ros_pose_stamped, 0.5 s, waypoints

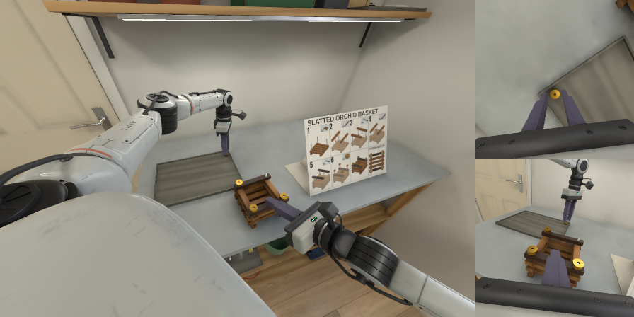R 417 183 99, 19 89 -41, 98 -21 0, 0. L 557 536 46, 0 0 -100, -82 -58 0, 35. Base. Head 43 40. Camera 132 58 526, 56 52 -64, 68 -73 0
right_pose: {position: {x: 0.4169, y: 0.1835, z: 0.0995}, orientation: {x: -0.652, y: -0.529, z: -0.424, w: 0.340}}
right_gripper: {position: 0.0000}
left_pose: {position: {x: 0.5565, y: 0.5359, z: 0.0463}, orientation: {x: -0.888, y: 0.459, z: 0.002, w: 0.000}}
left_gripper: {position: 0.0345}
base: {forward: 0.0000, left: 0.0000, turn_left: 0.000}
head: {pan: 0.751, tilt: 0.699}

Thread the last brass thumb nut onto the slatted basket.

right_pose: {position: {x: 0.4173, y: 0.1825, z: 0.0948}, orientation: {x: -0.656, y: -0.530, z: -0.419, w: 0.336}}
left_pose: {position: {x: 0.5564, y: 0.5368, z: 0.0281}, orientation: {x: -0.888, y: 0.460, z: 0.002, w: 0.000}}
base: {forward: -0.0001, left: 0.0000, turn_left: 0.000}
